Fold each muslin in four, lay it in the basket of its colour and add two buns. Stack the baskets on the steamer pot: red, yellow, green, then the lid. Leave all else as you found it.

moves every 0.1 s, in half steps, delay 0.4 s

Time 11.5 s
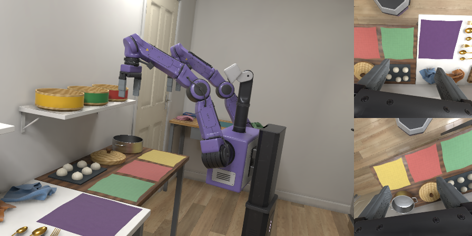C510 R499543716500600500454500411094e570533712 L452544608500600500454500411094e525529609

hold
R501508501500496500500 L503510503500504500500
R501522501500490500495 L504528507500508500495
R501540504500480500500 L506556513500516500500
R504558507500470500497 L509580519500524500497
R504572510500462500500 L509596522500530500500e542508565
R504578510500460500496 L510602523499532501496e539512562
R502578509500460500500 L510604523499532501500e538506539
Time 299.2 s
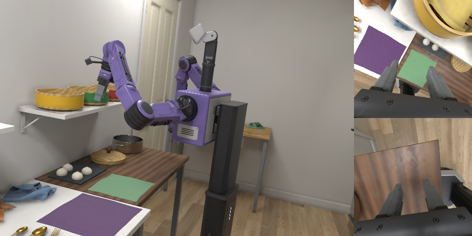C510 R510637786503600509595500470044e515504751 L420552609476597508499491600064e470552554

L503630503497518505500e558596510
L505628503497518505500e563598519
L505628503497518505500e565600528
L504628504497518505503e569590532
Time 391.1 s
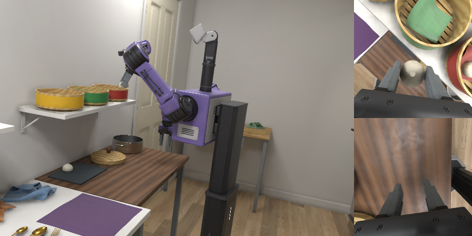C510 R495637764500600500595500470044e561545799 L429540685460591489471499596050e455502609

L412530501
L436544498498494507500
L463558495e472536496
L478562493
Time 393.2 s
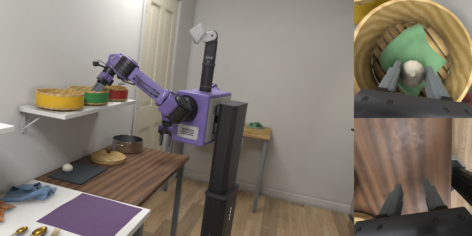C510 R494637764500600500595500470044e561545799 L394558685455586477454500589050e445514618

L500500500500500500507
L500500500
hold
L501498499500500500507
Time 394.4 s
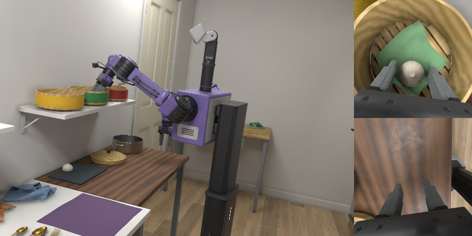C510 R494637764500600500595500470044e561545799 L394559685456587477454500589066e444515618

L508472503
L515452508
L522438510
L533432510
L545434508499502499500
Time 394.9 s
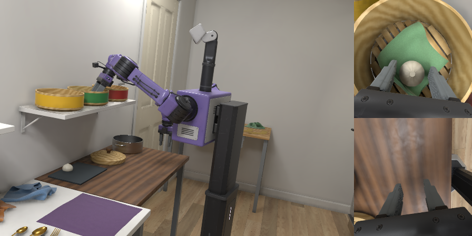C510 R494637764500600500595500470044e561545799 L395559685456587477454500589066e444515618

L569448502502510496500e524470484
L594464497503522492500e519476461
L614482489505528488500e516482443
L624494485505532488500e516484440
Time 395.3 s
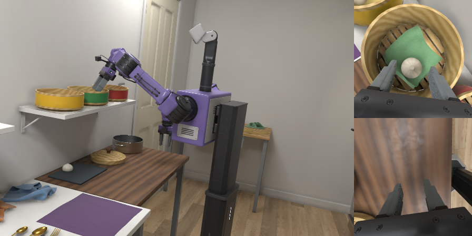C510 R494637764500600500595500470044e561545799 L398549687456587478454499589066e447510619

L628502484505532488500e514490441
L627512486505532488500
L616538485505532488500
L597566485503532489500
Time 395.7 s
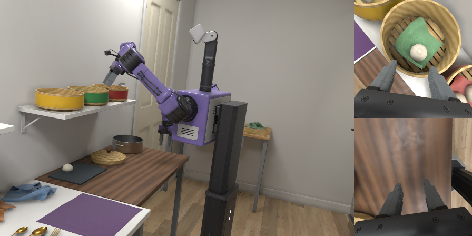C510 R494637764500600500595500470044e561545799 L412542687457589483463500593066e451506614

L564598488500528492500
L534620491500524494500e460558479
L515634492500522497500e453570486
L507638493500520497500e454574488
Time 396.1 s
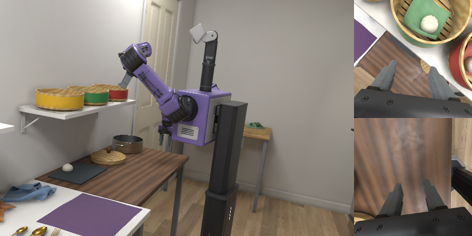C510 R495637764500600500595500470044e561545799 L434544684461592494481498598066e454504605

L505638493500520500500e459572491
L505636493500520500500e465574494
L506636492500520500500e468576494
L505634493500520500500e471576494
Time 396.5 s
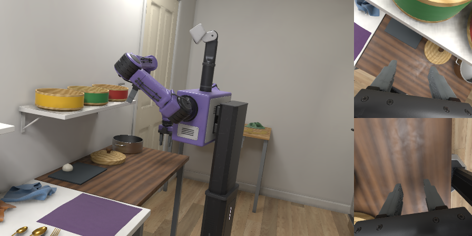C510 R495637764500600500595500470044e561545799 L443563683463593501497498600066e448513600

L505636493500520500500e473578497
L502634493500520500500e478580496
L491630490500520503500e484578488
L473622484501518507503e491580475
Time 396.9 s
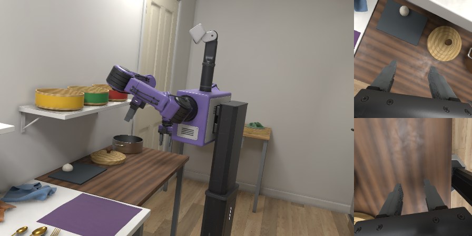C510 R495637764500600500595500470044e561545799 L444587682464593505509498600066e441526599

L446604476503514516500e501566462
L422584470507508523500e510558454
L403566466508504527500e516546448
L396556465508502530500
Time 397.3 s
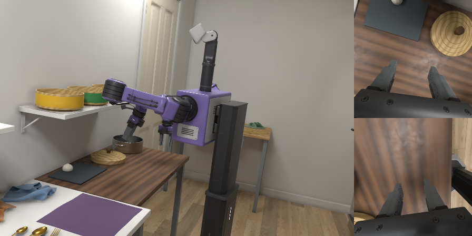C510 R494637764500600500595500470044e561545799 L444610680464593509521499598066e437540598

L390548464508502530500
L389544466507502529500
L388538469506502527500
L388534471504502523500
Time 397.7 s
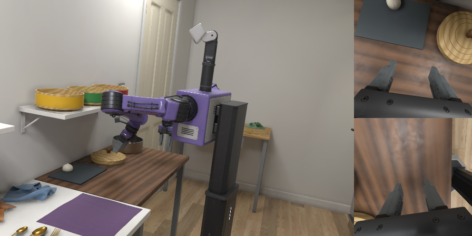C510 R494637764500600500595500470044e561544799 L432627676455588514528499596069e438551591

L391526477505502517500
L392520481504500510500e503508495
L395516484503500506500
L396512486501498504500
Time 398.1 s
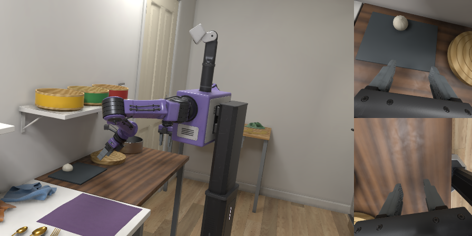C510 R494637764500600500595500470044e561545799 L414636670441579518529500596069e441555585

L410508490501498504500
L431504492501498504500
L459502496
hold
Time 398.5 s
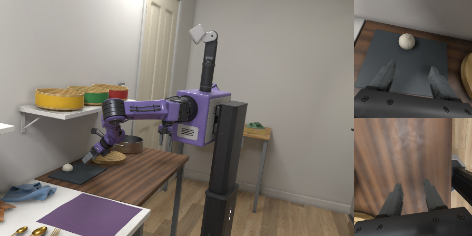C510 R494637764500600500595500470044e561545799 L396640667436574520530500595069e441557584

hold
hold
L493508504
L484518506
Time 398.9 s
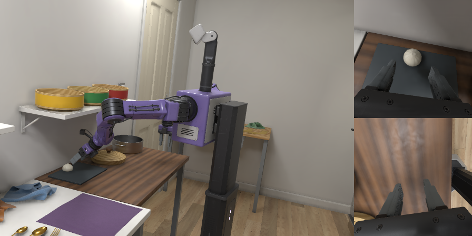C510 R494637764500600500595500470044e561545799 L383642665434573520530500595069e440557586

L471532510
L461542513499500499497
L455550516500500497496e486524545
L455548516e488528546
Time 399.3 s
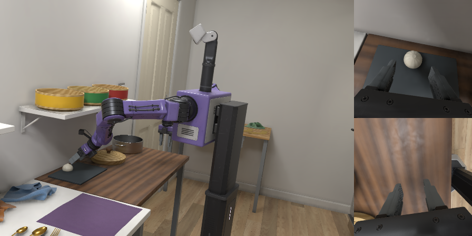C510 R494637764500600500595500470044e561545799 L381642665434572520530500596069e440557587

L463542512e492526536
L471532510
L484518506
hold
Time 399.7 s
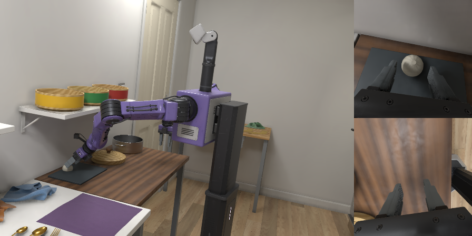C510 R494637764500600500595500470044e561545799 L375650668435573520529500596065e437559593

L497500500499500499500
hold
hold
hold
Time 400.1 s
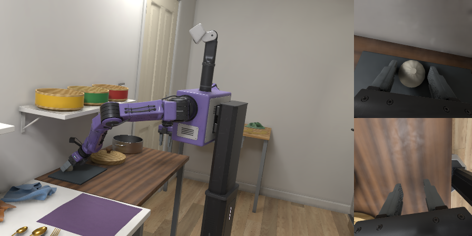C510 R494637764500600500595500470044e561544799 L370655669435573520530500596065e436563599

L500500500500500500497
L501500499501500501496
hold
L501500499500500500497
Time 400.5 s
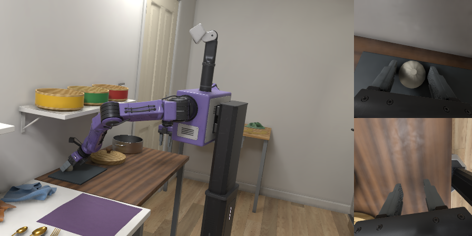C510 R494637764500600500595500470044e561544799 L370655669436574520530500596065e436563600

hold
L500500500500500500497
hold
L500498500500500500497
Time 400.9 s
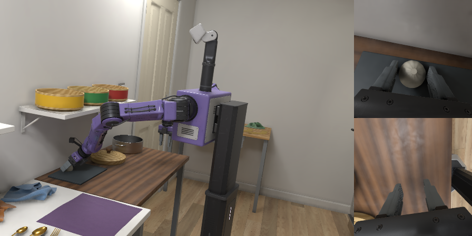C510 R494637764500600500595500470044e561544799 L370655669435573520530500596058e436563599

L500498500
hold
hold
L500500500500500500497
